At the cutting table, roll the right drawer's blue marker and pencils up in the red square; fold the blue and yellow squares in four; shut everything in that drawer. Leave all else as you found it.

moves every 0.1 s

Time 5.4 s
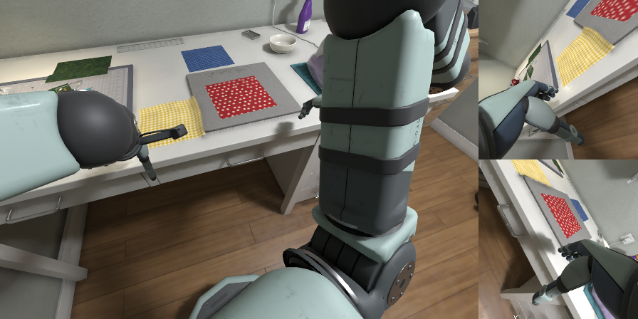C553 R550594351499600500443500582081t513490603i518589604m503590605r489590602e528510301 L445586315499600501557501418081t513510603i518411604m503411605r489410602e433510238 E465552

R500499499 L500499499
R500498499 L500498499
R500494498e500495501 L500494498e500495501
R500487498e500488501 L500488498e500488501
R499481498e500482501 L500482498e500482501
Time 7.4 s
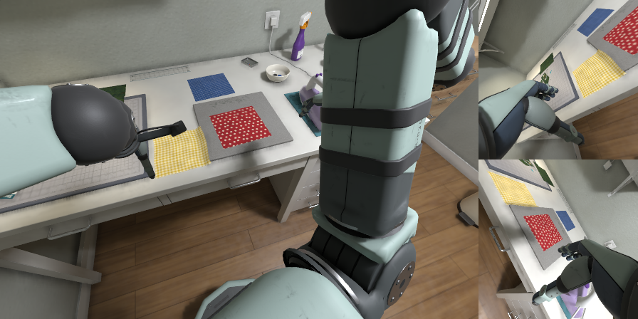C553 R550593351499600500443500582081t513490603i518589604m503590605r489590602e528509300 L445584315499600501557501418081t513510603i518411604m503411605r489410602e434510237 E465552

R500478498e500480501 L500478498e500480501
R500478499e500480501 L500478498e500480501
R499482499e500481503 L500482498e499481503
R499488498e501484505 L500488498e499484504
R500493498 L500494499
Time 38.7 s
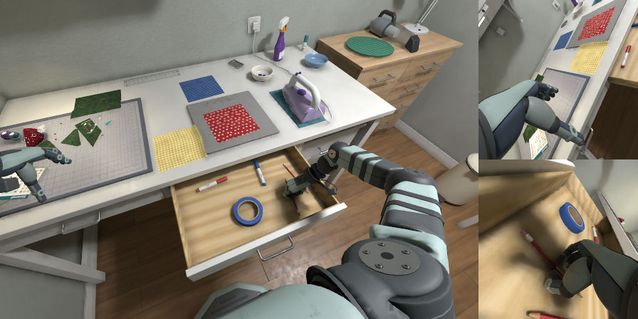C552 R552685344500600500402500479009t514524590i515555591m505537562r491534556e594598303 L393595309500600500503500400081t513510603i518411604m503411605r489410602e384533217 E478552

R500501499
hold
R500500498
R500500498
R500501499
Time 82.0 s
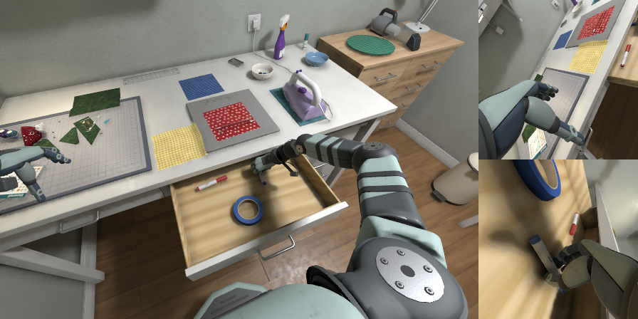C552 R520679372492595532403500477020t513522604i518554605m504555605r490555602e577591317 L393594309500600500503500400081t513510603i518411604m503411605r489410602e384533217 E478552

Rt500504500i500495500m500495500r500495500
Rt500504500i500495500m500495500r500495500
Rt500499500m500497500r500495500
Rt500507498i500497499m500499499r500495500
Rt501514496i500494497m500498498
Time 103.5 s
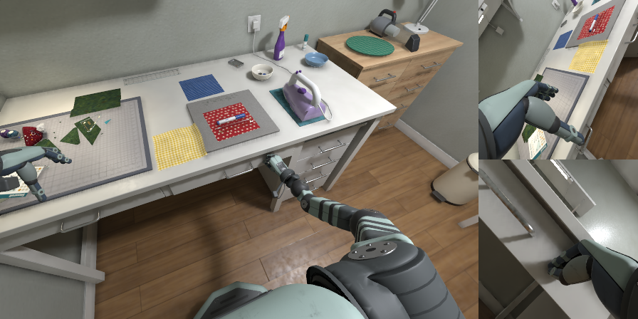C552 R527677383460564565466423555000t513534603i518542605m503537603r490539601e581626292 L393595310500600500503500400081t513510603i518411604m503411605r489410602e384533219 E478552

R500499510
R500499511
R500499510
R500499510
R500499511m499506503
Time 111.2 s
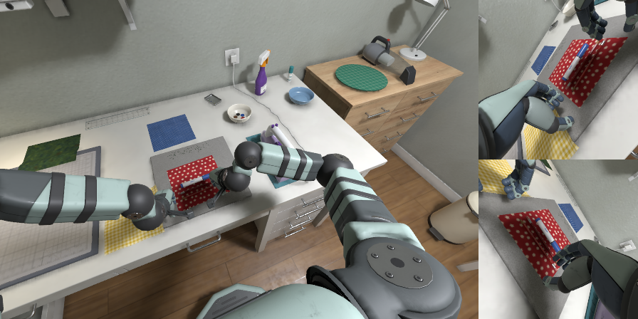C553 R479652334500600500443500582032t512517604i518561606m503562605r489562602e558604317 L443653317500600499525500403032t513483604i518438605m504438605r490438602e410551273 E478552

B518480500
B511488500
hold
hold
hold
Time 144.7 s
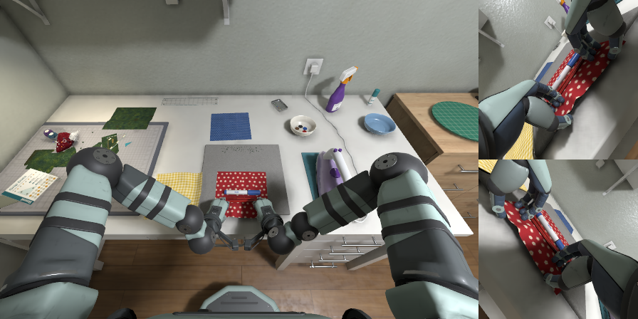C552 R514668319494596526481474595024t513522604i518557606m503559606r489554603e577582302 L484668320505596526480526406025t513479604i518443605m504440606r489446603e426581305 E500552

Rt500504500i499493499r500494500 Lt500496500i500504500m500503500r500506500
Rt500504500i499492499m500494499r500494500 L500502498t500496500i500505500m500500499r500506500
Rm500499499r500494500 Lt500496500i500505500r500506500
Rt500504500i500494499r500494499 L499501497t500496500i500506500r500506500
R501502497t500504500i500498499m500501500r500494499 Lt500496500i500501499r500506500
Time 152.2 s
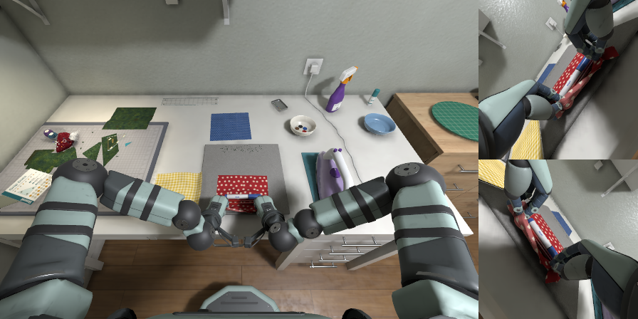C552 R514663319494597525481474595000t511545601i518548605m503551604r490542600e585585297 L484663320505597525480526406000t511452599i520454605m503450605r490461600e418586301 E500552

hold
hold
hold
hold
hold
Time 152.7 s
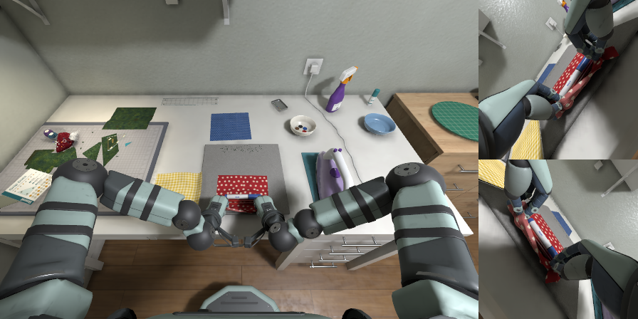C552 R514663319494597525481474595000t511545601i518548605m503551604r490542600e585585297 L484663320505597525480526406000t511452599i520454605m503450605r490461600e418586301 E500552

hold
hold
hold
hold
hold
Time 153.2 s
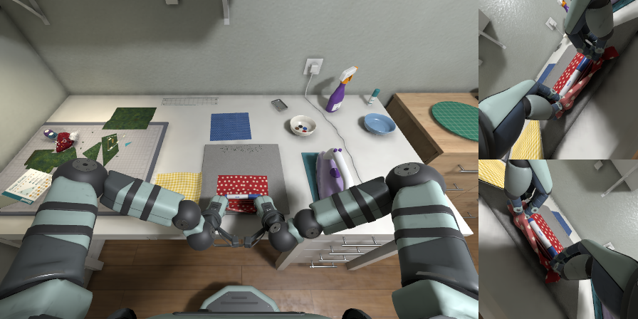C552 R514663319494597525481474595000t511545601i518548605m503551604r490542600e585585297 L484663320505597525480526406000t511452599i519454605m503450605r490461600e418586301 E500552

hold
hold
hold
hold
hold
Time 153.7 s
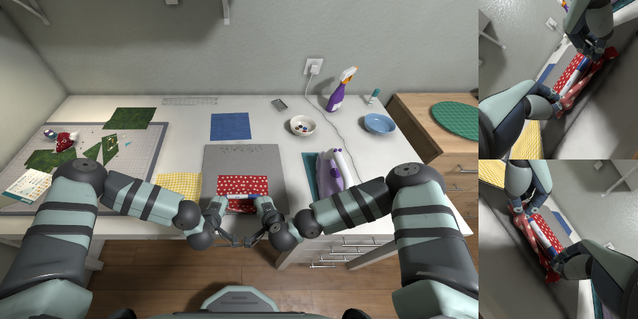C552 R514663319494597525481474595000t511545601i518548605m503551604r490542600e585585297 L484663320505597525480526406000t511452599i519454605m503450605r490461600e418586301 E500552

hold
Lm501510495
hold
hold
hold
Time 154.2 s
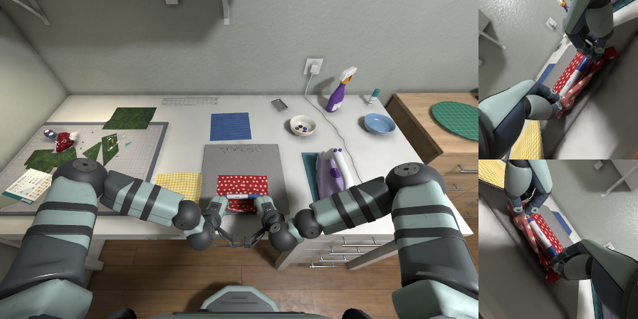C552 R514663319494597525481474595000t511545601i518548605m503551604r490542600e585585297 L484663320505597525480526406000t511452599i519454605m502450605r490461600e418586301 E500552

hold
hold
hold
hold
hold
hold
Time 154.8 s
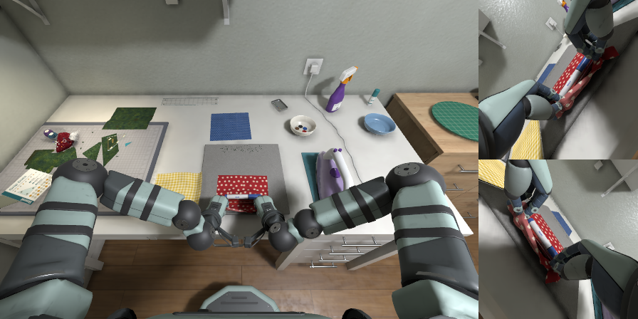C552 R514663319494597525481474595000t511545601i518548605m503551604r490542600e585585297 L484663320505597525480526406000t511452599i519454605m502450605r490461600e418586301 E500552

hold
hold
hold
hold
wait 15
R500499501499500500500 L500498500499500499500
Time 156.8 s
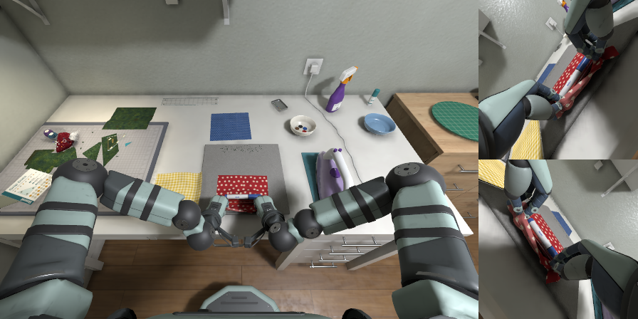C552 R514663319494597525481474595000t511545601i518548605m503551604r490542600e585585297 L484663320505597525480526406000t511451599i519454605m502450605r490461600e418586301 E500552

R499498503497499500500 L500497502497501499500
R498497504495499501500 L500496504496501499500
R501496506495499501500e521536472 L501495505495501498500t506481487i497520490m502509496
R502496508494499501500e512532477 L501495505494500498500t505487493i497516493m502506497r500499501e492497498
R502496508493500501500t505520487i499484493m501493497e504528483 L500496506493500498500t504495497i498511495m501504498r500498502e491498498
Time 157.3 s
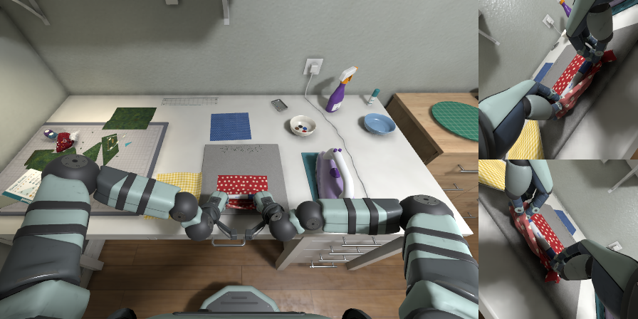C552 R513662322492598517479482596000t511545601i518548605m503551604r490542600e594601286 L484661323508598518479519404000t511451599i519454605m503449605r490461600e415583301 E500552

R502497507493500501500t504513493i499489495m501495498r499501501e498519491 L499497506493501498500t503496498
R502497506493500501500t503508496i499492497m501497499r499502501e495510498 L499496506493501498500i497511495
R501497506493500501500e493504503 L499497505493500499500t504492496i497513495m501505498
R501498505492500501500e493501506 L500497505493500499500t504493497i497512495
R501498505492500501500t504511495i500490497m500496499 L500498505493500499500t504492496i498513494
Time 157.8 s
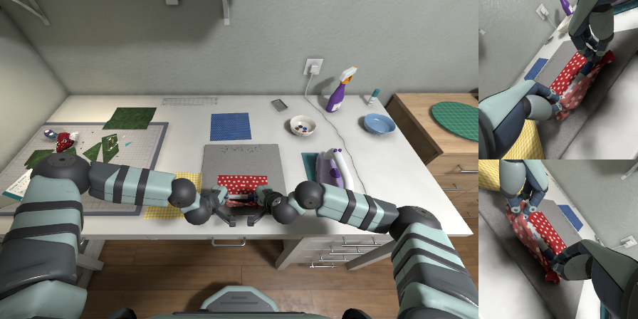C552 R514661325490599504479494598000t511544601i517548605m503552605r490544601e592607284 L484660326511599504479507402000t510452599i518454606m502449605r490459602e413580300 E500552

R500498506493500501500t504510496i500491497 L499499505492500499500t505488494i498516493m501507497
R500498506493500501500t504511494i499491496m500496498 L499499506492500499500t506485491i498518491m501508496
R500498505493500501500t503511495 L499498506493500499500t506482488i498520490m501509495r500501499
R500499505493501501500 L500498506493500499500t505488493i498516493m501507497
R500499505493501501500t504512494i499490496m500495498 L500499505493500499500
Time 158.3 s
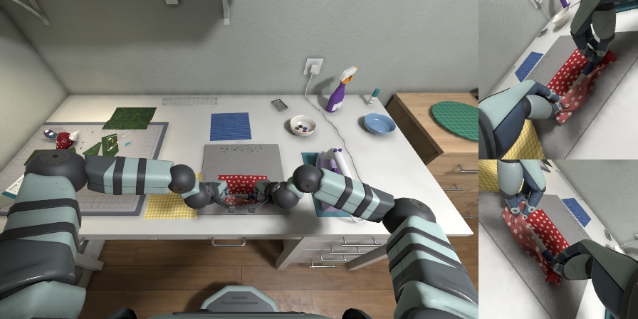C552 R514660328488599490480507598000t511544601i518548605m503552605r489544601e589604288 L484660329513599490479493402000t510451599i518454606m502449605r490460601e413577300 E500552

R501499506493500501500t504515492i499488495m501494498r500499500 L500499506493500499500t506485491i498518491m502508496r500501500
R501499506493500501500t504514493 L500499506493500499500t507482488i498520490m502509496
R500499506493500500500t504515492 L499499506493500499500t507480485i498522488m502510495r500502499
R500499506493500500500t504514493 L499500506493500499500t507478484i497523488m501511495r500500499
R500499505493501501500t504510495i500491497m500495498e493492508 L499500506493499500500r500499500
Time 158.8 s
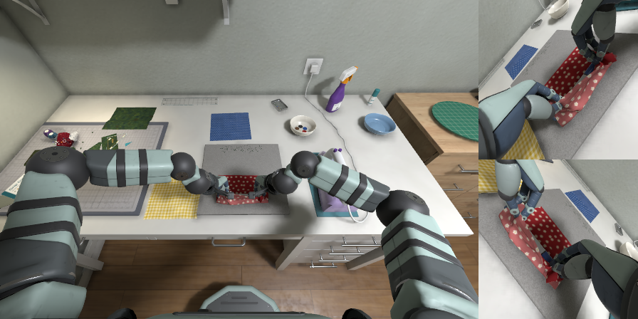C552 R514660331486596477480520596000t511545602i517548605m504552605r489543601e586602291 L484660332514596477479481404000t510451599i519454606m503449605r490462600e414576301 E500552

R501500505492501501500t504512494i500490496e494490508 L500499505493499500500r500500501
R501500506493501501500t504515492i499488495m500493497r500499500e493490508 L500499505493500499500t506481486i497521489m501510495r500501500
R500500506493501501500t504514492m500494497e492491508 L500500505493500499500t505487492i498517492m501508496r500501500
R500500505493500500500t503510495i499491497m500495498e491492508 L499501505492499500500t504494497i498512495m501505498r500498501
R500500505493500500500t504512494i499490496e491493507 L499500505493499500500t504495498r500497501
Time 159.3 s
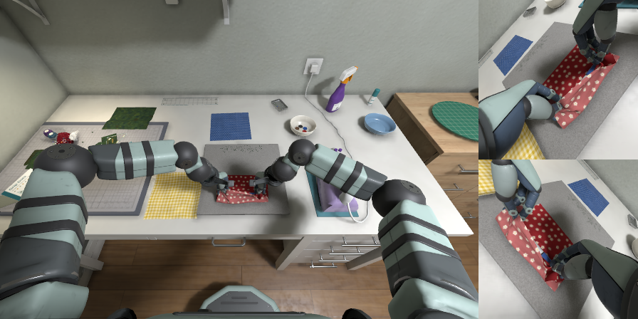C552 R514660334484593466481531593000t511544602i518547605m503552605r489543601e582597295 L484660334515593466480469407000t510451599i518454606m503449605r490462600e417576302 E500552

R500500502t504510495i499491496r500501500e493495505 L500499503496500500500
Lr500499500
Ri499492497 Lr500501500
Lr500501500
hold
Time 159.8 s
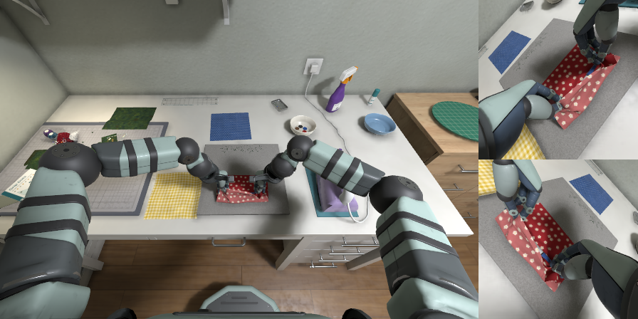C552 R514660335485591461481536591000t511544602i518547605m503552605r489543601e581596296 L484660336515591461480464409000t510451600i518454606m503449605r490459601e419576303 E500552

hold
hold
Lr500499500
hold
hold
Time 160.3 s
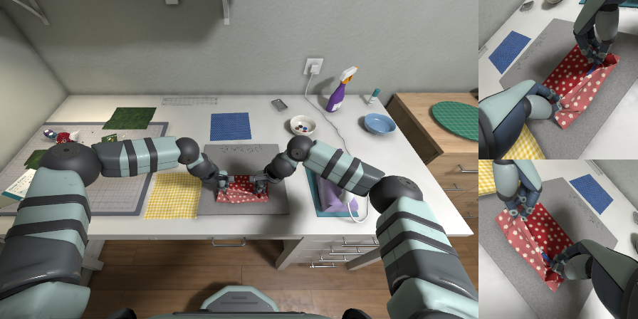C552 R514661335485591461481536591000t511544602i518547605m503552605r489543601e581596296 L484660336515591461480464409000t510451600i518454606m503449605r490459601e419576303 E500552

R500499500499500500500 L499500500499500500500r500501500
R500499501498501500500e497495503 Lr500501500
R500500502498501500500e495492505 L500500500498500500500
R500500503498500500500e495492505 L500499501497499500500
R500500504497500500500 L500499502496499500500r500499500
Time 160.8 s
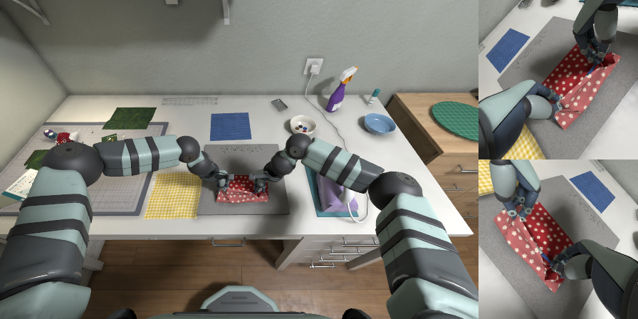C552 R514661336484590458481539590000t511544602i518547605m503552605r489543601e580593298 L484660336516589458481461410000t510451600i518454606m503449605r490460601e420576303 E500552

R500499504496500500500 L500500503496500500500
R500500504496500500500 L500500504496500500500
R500500505496501500500 L500501504497500500500r500501500
R500501505496501500500 L500501504497500500500r500501500
R500501505497500500500 L500501504496500500500
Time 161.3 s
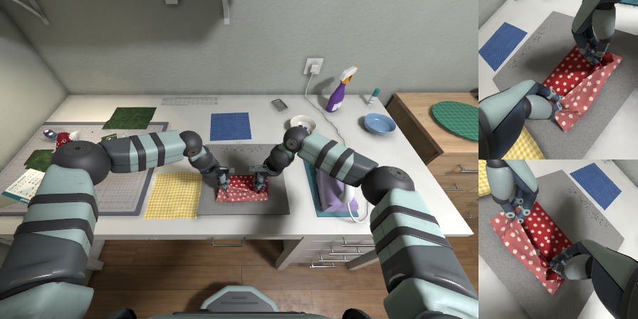C552 R514661339484586452482545588000t511544602i518547605m503552605r489543601e575592300 L484661338516587453481456412000t510451600i518454606m503449605r490459601e423576304 E500552

R500501505497500499500 L500501505496500500500
R501502505497500499500 L500502505497500501500r500499500
R500502504498500500500 L500502504498500501500
R500501503498500500500 L500501503
L499500501499500500500r500501500
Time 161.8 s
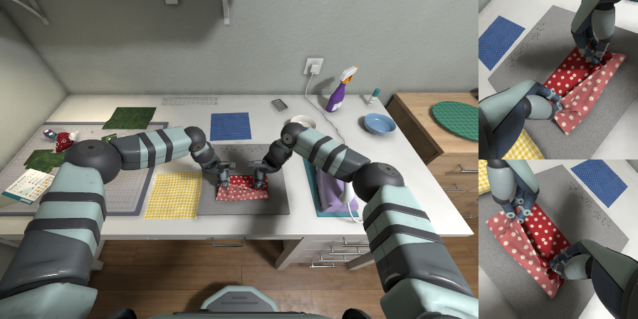C552 R514662342484584448482550585000t511544602i518547605m503552605r489543601e571591301 L484662341515584448481450415000t510452600i518454606m503449605r490459601e428577305 E500552

Lr500501500
hold
Lr500499500
hold
hold
